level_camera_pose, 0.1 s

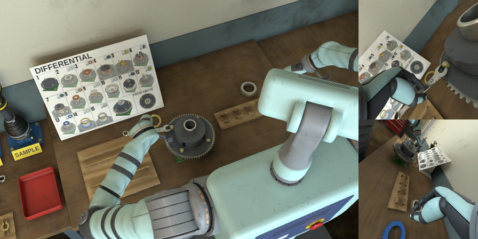R 382 1047 788, -2 100 0, -99 -2 15, 0, tips 13 30 105, 14 48 105, 5 37 63. L -123 1090 622, -2 100 8, 14 8 -99, 10, tips 13 -28 104, 18 -51 105, 3 -51 105. Base. Camera 1180, -1 85 52, 100 1 0
R596762447498600500401498515000t500500500i500500500m500500500 L469772405498600508514508401010t500500500i500500500m500500500 B500500500

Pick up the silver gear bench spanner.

Ri500499500 L470773406499600507514507401000t501493498i499505499m500502499
